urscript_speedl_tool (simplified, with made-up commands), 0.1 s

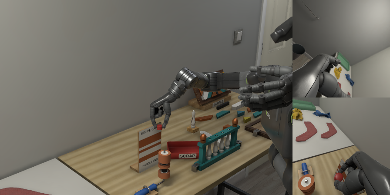R 50 711 1466, -4 94 -34, -99 0 12, 10, tips 15 28 124, 15 60 126, 7 45 63, -10 43 56, -22 41 51. L 244 316 891, -91 9 41, 39 -19 90, 96, tips 15 12 123, 21 -106 124, 4 -106 125, -13 -107 122, -28 -104 102. Base. Camera 942, 0 37 93, 100 0 0

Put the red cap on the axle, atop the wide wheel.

right: speedl(in_tool([0.192, -0.048, 0.134, 0.19, -0.03, -0.35]), a=5)
right: rq_move(255)
right: set_thumb([0.000, 0.000, 0.000])
right: set_index([0.000, 0.000, 0.000])
right: set_middle([0.000, 0.000, 0.000])
right: set_ring([0.000, 0.000, 0.000])
right: set_little([0.000, 0.000, 0.000])
left: speedl(in_tool([0.000, 0.000, 0.000, 0.00, 0.00, 0.00]), a=5)
left: rq_move(0)
left: set_thumb([0.000, 0.000, 0.000])
left: set_index([0.000, 0.000, 0.000])
left: set_middle([0.000, 0.000, 0.000])
left: set_ring([0.000, 0.000, 0.000])
left: set_little([0.000, 0.000, 0.000])
set_base([0.000, 0.000, 0.00])
